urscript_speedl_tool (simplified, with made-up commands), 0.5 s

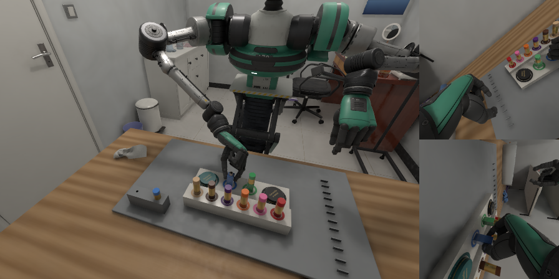R 64 443 416, -24 65 -72, 95 0 -32, 6, tips 15 33 125, 15 62 126, 6 45 63, -10 43 56, -22 42 51. L 342 321 414, 0 100 1, 31 -1 95, 15, tips 15 -26 125, 16 -68 126, 6 -43 74, -10 -40 66, -21 -39 60. Base. Camera 1292, 0 59 81, 100 0 0

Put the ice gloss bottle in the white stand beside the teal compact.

right: speedl(in_tool([0.016, -0.001, 0.013, 0.00, 0.00, 0.00]), a=5)
right: rq_move(255)
right: set_thumb([0.000, 0.000, 0.000])
right: set_index([0.000, 0.000, 0.000])
right: set_middle([0.000, 0.000, 0.000])
right: set_ring([0.000, 0.000, 0.000])
right: set_little([0.000, 0.000, 0.000])
left: speedl(in_tool([0.000, 0.000, 0.000, 0.00, 0.00, 0.00]), a=5)
left: rq_move(216)
left: set_thumb([0.000, 0.000, 0.000])
left: set_index([0.000, 0.000, 0.000])
left: set_middle([0.000, 0.000, 0.000])
left: set_ring([0.000, 0.000, 0.000])
left: set_little([0.000, 0.000, 0.000])
set_base([0.000, 0.000, 0.000])
